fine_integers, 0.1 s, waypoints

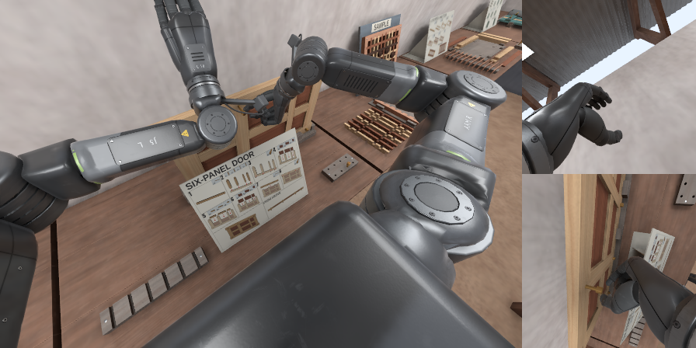R 450 -284 344, 59 70 -40, 0 -50 -87, 10, tips 14 29 124, 15 65 125, 6 43 72, -10 39 62, -22 39 56. L 493 -179 560, 98 -18 1, 2 7 -100, 60, tips 15 -9 124, 21 -84 126, 4 -84 126, -12 -84 122, -27 -87 109. Base. Head -35 55. Camera 49 -43 675, 47 -33 -82, -57 -82 0
44983,-28365,34440,-20106,3855,-6544,997,1441,2902,12405,1527,6488,12481,630,4310,7188,-969,3933,6233,-2160,3893,5593,49306,-17864,56020,-10558,13606,-12909,6015,1528,-880,12432,2131,-8378,12556,386,-8412,12561,-1218,-8441,12156,-2719,-8684,10945,0,0,0,-6087,9583

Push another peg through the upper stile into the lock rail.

44328,-27373,33778,-20054,3919,-6600,919,1343,2959,12410,1477,6364,12469,601,4377,7304,-998,3920,6552,-2124,3888,5861,49381,-17834,55993,-10586,13593,-12905,6041,1470,-818,12427,2128,-8397,12556,389,-8431,12564,-1208,-8444,12157,-2701,-8639,10917,-11,58,10,-6037,9583
